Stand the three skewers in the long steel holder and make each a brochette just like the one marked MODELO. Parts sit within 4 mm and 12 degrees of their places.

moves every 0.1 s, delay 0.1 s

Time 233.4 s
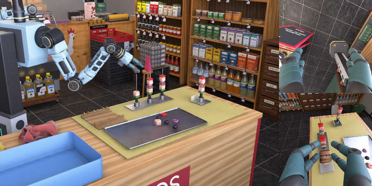C520 R499626700566565538549500413027t519478631i519521631m481522631r481477632e411645687 L312613832500600500584500446112t519566631i519434631m481434631r481566631e244570797

Rr500507498
hold
Rm500494499
R499503498
R499509498
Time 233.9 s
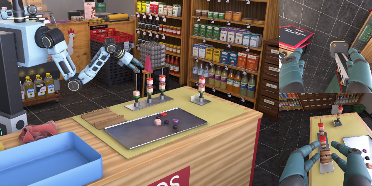C520 R500626700566565538550500413027t519478631i519521631m481523631r481477631e410645687 L312613832500600500584500446112t519566631i519434631m481434631r481566631e244570797

R499515498r500507498
R499519498
R499525499m500493498
R499536499
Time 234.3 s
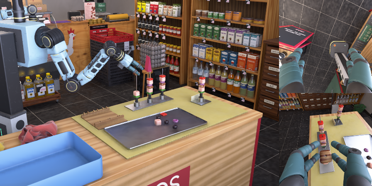C520 R499632699566565538550500413027t519478631i519521631m481523631r481478631e406647687 L312613832500600500584500446112t519566631i519434631m481434631r481566631e244570797

R500546499r500507498
R499553499
R499549499
R499538498
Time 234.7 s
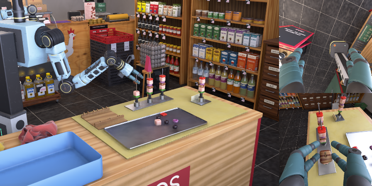C520 R499648700566565538550500413027t519478631i519521631m481523631r481478631e396649687 L312613832500600500584500446112t519566631i519434631m481434631r481566631e244570797

R499524499m500492498
hold
R500504499
hold
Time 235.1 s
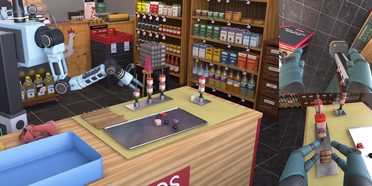C520 R499655699566565538550500413027t519478631i519521631m481523631r481478631e393649687 L312613832500600500584500446112t519566631i519434631m481434631r481566631e244570797

hold
Rr500508498
Rt500494500i500506500m500498499r500501499
Rm500499499r500500499
Rt500496500m500500499r500500499
